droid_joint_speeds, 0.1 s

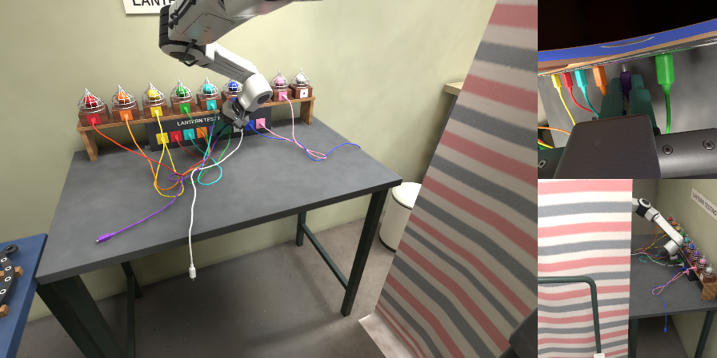R joints -21 72 112 69 -38 -83 -58, 907 -10 874, 40 56 -72, 0 -79 -62, 11. Torso joints 553. Base. Camera -33 187 1309, 76 -33 -56, -39 -92 1

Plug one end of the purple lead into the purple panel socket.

[0.04, -0.02, -0.03, -0.12, 0.00, 0.05, 0.06, 1.00, 0.000, 0.000, 0.000, 0.00]
